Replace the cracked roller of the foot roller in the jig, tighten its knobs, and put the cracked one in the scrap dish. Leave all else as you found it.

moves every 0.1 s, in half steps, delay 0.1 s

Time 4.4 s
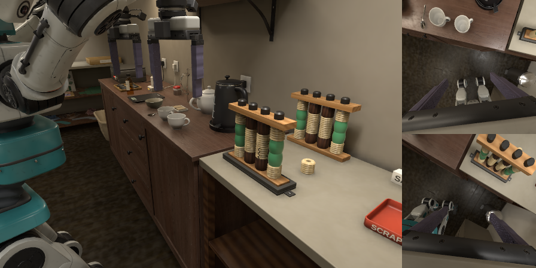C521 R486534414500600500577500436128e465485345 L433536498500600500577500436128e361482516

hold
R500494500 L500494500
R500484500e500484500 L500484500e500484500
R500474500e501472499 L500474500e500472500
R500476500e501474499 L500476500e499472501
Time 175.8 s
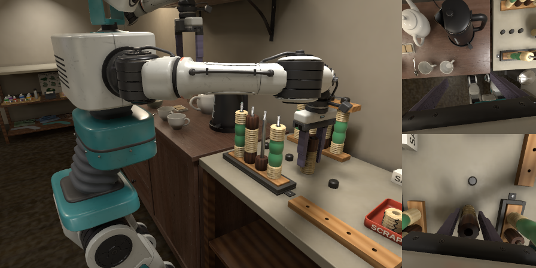C521 R586599437500600500410499456056e548520374 L490531513500600500556500417128e425479548

R500502500501500499460
hold
R500500500500500500460
R500500500500500500490
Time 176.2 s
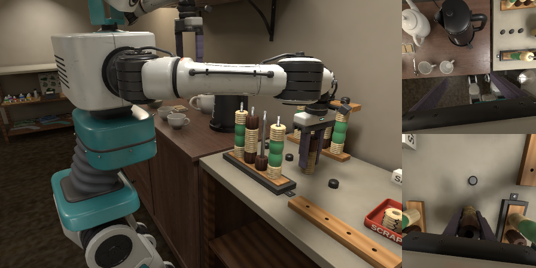C521 R586600437500600500410500456041e548520374 L490531513500600500556500417128e425479548

R500500500500500500490
R500500500500500500490
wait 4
R500490500
R500476500
R499456499
R494438500
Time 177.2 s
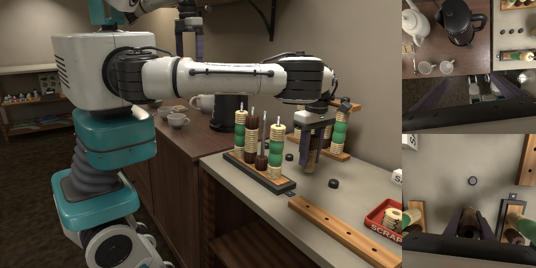C521 R586598437500600500410500456041e548520374 L490531513500600500556500417128e425480548

R487418501
R479408501499498501500e496458493
R472406500e494456491
R467406501499498501500e493462490
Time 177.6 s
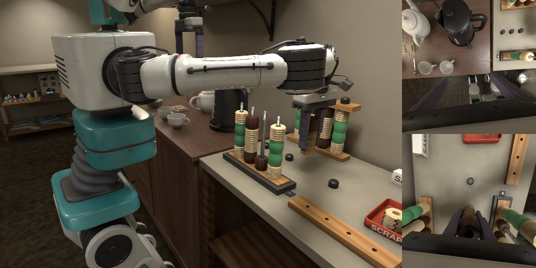C521 R584581437500600500411500455041e547513371 L490531513500600500556500417128e425480548

R465408501500496500500e494466494
R462408501e493464496
R463408499499498501500e492464497
R462410501499496501500e493464504
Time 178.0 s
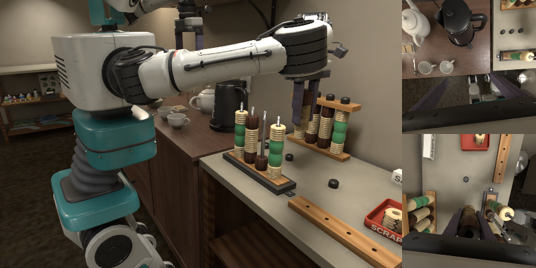C521 R576561437500600500411500454041e546505369 L490532513500600500556500417128e425480548

R451422498e492468497
R439436495500496500500e490476487
R427460487e485476473
R418484482e484478466
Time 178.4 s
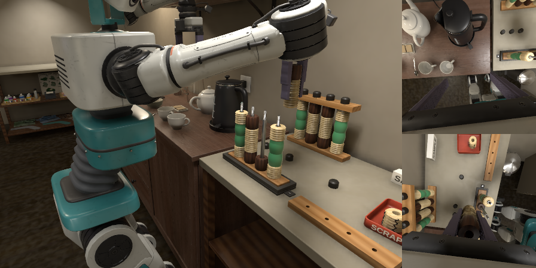C521 R565543437501600500413501451041e544498368 L490531513500600500556500417128e425479548

R428498483e488488470
R444504488e493500479
R466512494500500503500e496504487
R484516498
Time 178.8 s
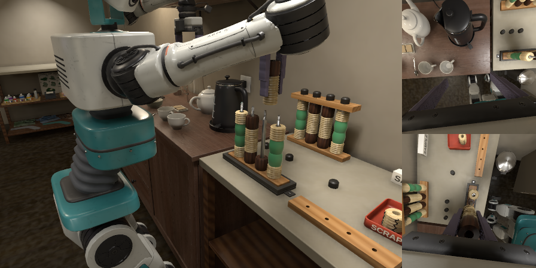C521 R550541433501600500413501451041e541495361 L490531513500600500556500417128e425480548

R494510500
hold
hold
R501510499
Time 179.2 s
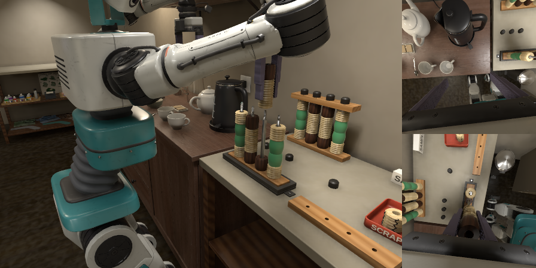C521 R548543433500600500413500451041e541496361 L490531513500600500556500417128e425480548

R503522497
R501532499
R500536500
R500538500
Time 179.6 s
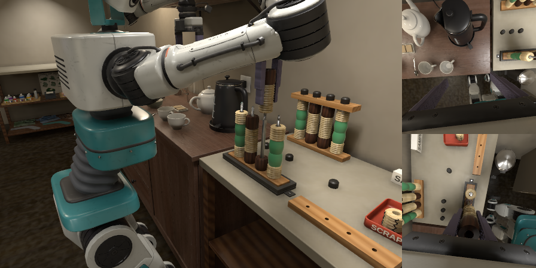C521 R548548433500600500413500451041e541497360 L490531513500600500556500417128e425480548

R500540500
R500548500
R500556500
R500564500
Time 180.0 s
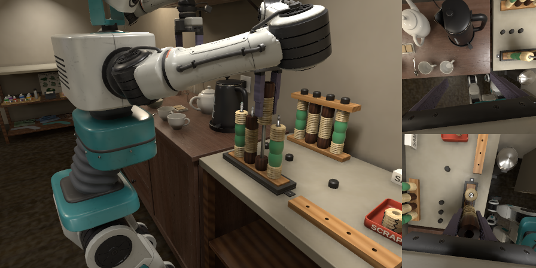C521 R548557433500600500413500451041e542501359 L490531513500600500556500417128e425480548

R500568500e503520494
R500570500e503520497
R500566500e503520497
R500556500
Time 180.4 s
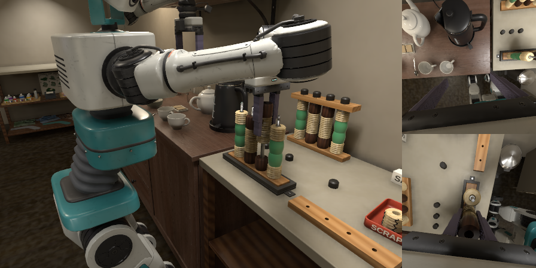C521 R548572433500600500413500451041e543506358 L490531513500600500556500417128e425480548

R500542500
R500528500
R500518500
R499510499
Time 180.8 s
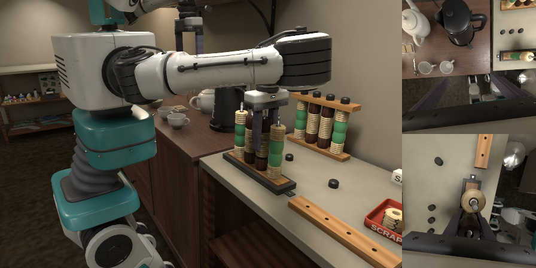C521 R548582433500600500413500451041e543510358 L490531513500600500556500417128e425479548

hold
hold
R500500500500500500522
hold
hold
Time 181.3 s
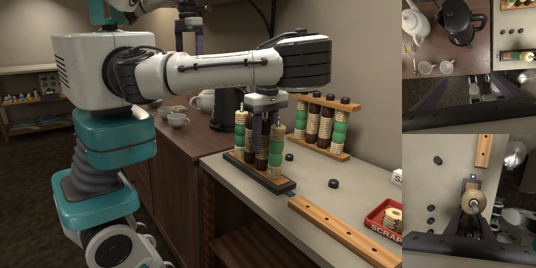C521 R548584433500600500413500451041e543510358 L490531513500600500556500417128e425479548

hold
R500498500
R500490500
R500480500
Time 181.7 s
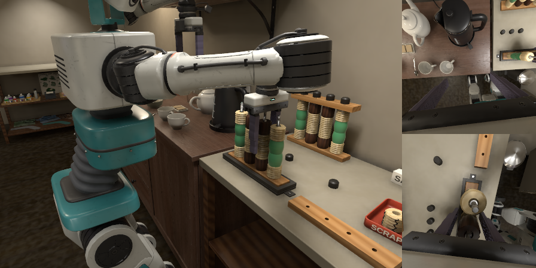C521 R548584433500600500413500451063e543510358 L490531513500600500556500417128e425479548

R500464500
R500448500
R500432500
R500422500
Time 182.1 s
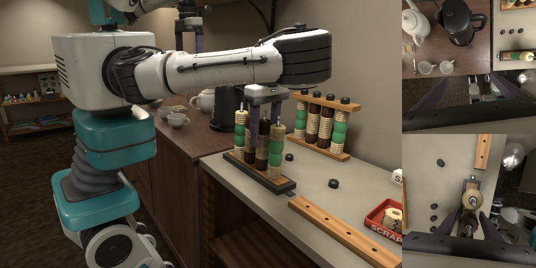C521 R548576433500600500413500451063e543508357 L490531513500600500556500417128e425479548

R500418500e494464506
R500420500
R500428500
R500442500
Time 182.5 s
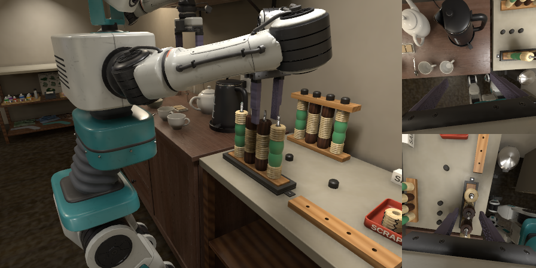C521 R548558433500600500413500451063e542501358 L490531513500600500556500417128e425480548

R500460500
R501476501
R501488501
hold
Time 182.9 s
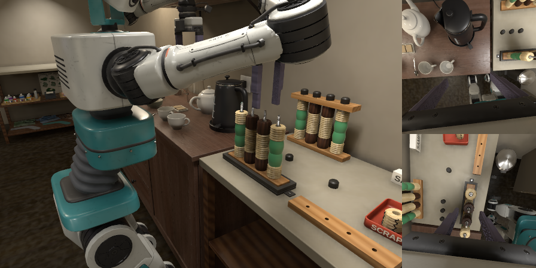C521 R548549433500600500413500451063e541498360 L490531513500600500556500417128e425480548

hold
hold
R504502490500500500507
R509500478
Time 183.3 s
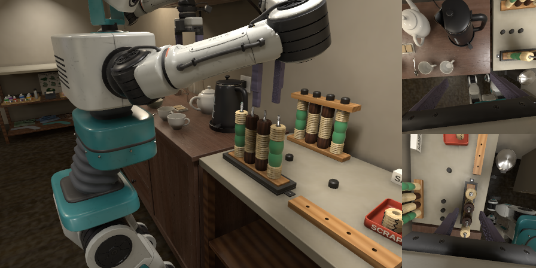C521 R548548433500600500413500451063e541498360 L490531513500600500556500417128e425480548

R518500461
R526498444
R534498426
R540498414
